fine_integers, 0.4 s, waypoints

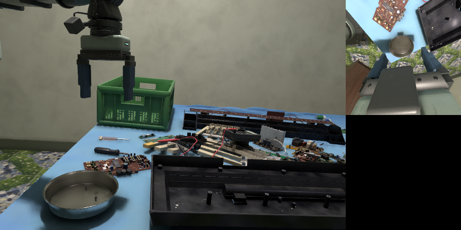R 644 -285 231, 4 -9 -100, 95 -31 7, 94. Camera 746 -846 342, 9 96 -26, 99 -7 8
64419,-28513,23117,24697,17813,-254,9400

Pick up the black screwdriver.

64117,-27286,22513,25649,16538,-236,5400
